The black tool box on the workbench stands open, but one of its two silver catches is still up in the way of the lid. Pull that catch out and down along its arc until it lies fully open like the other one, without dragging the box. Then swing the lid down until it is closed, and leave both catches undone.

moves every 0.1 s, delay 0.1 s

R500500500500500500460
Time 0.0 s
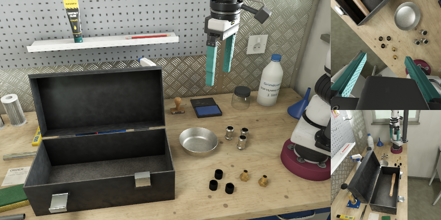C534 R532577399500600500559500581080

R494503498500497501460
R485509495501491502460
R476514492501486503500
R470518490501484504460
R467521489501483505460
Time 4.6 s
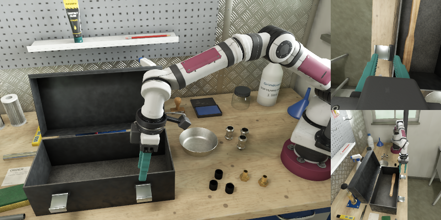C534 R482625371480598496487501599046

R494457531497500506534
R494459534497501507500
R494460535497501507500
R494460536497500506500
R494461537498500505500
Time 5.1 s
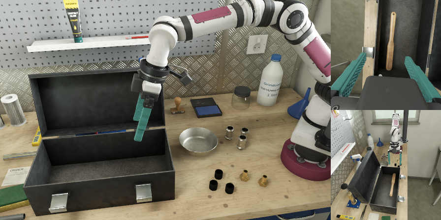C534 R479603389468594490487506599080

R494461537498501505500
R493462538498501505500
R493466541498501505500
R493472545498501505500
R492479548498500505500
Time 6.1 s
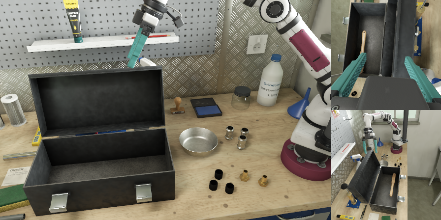C534 R472581436453587483487512598080

R497502523500500502500
R498501512
hold
hold
hold
hold
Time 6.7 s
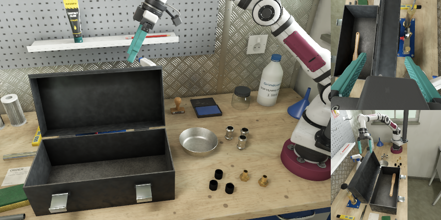C534 R471581442452586483487512598080

R494510499
R488520499
R486526495
R486525490
R489518485502500500500
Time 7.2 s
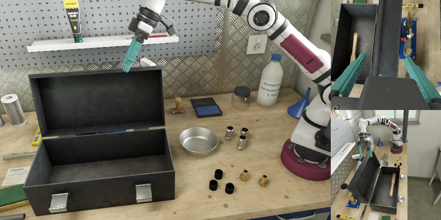C534 R465591440452586483487512598080

R493510480505500501500
R499500475508500501500
R503495468509500501500
R506495462512500502500
R506498458514500502500
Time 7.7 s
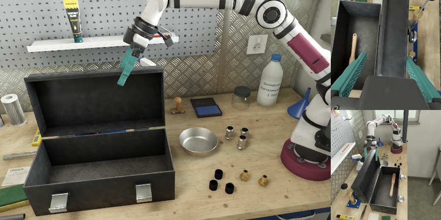C534 R465592426450586497487496599080

R506501456516500502500
R506503457518499502500
R506508459518499501500
R505513462517500501500
R504516465517500502500
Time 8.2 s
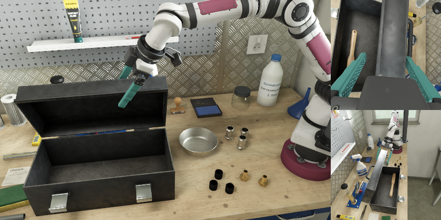C534 R468595404447581525488463592080

R504518468518499502500
R503520472518499502500
R503520475518500503500
R503521477518500503500
R503522479518500502500
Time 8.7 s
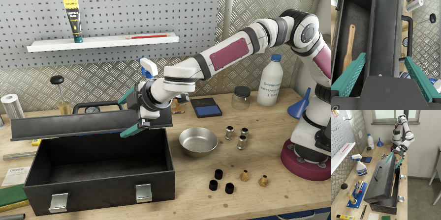C534 R470605389443565550490434574080

R502525480518500502500
R502527481517499502500
R502527484513499502500
R502525487510500501500
R501522490507500501500
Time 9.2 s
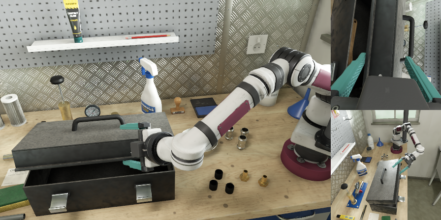C534 R471619380441547566493416553080

R501519492505500501500
R501515493
R500512494
R500508496
R500505498
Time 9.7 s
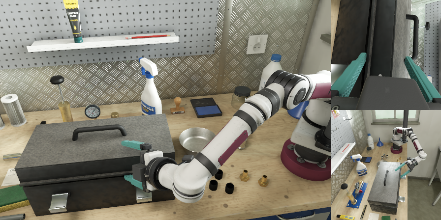C534 R472626376441543568494413550080

R500503499
R500503499
R500503499
R500502500
R500502500
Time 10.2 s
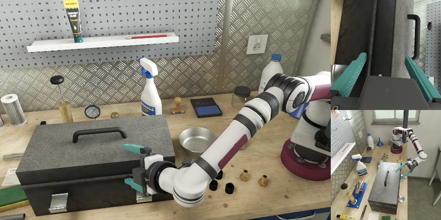C534 R472628376441543568494414550080

R500502500
hold
hold
hold
R504500494
R509497488
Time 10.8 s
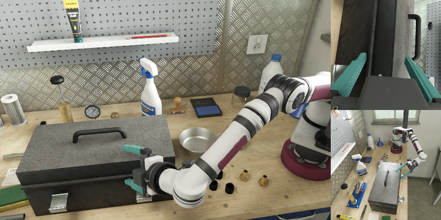C534 R472629375441543568494414550080

R512488485
R513479486
R511469490
R508461493
R505456495
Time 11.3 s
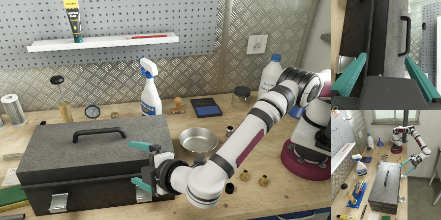C534 R478616369440543567494414550080

R503456496
R502459497
R501465499
R501473500
R500482500
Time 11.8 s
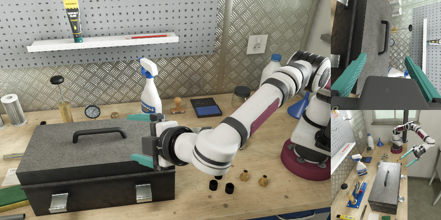C534 R479596367441544568493414550080

R500490500
R500497500
hold
hold
hold
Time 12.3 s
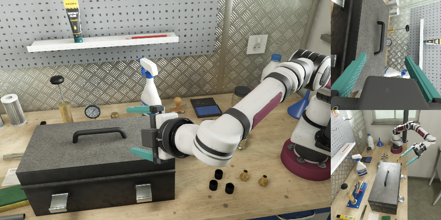C534 R479593367441543568494414550080

hold
hold
hold
hold
hold
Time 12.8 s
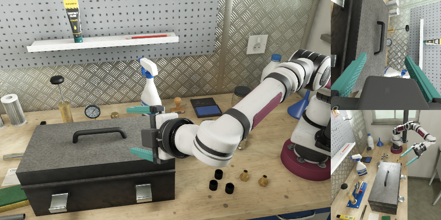C534 R479593367441543568494413550080

hold
hold
hold
hold
hold
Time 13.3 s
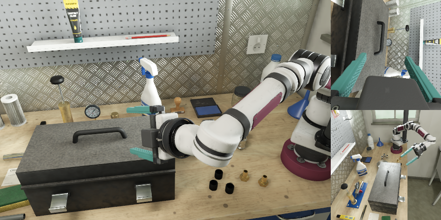C534 R479593367441543568494413550080

done
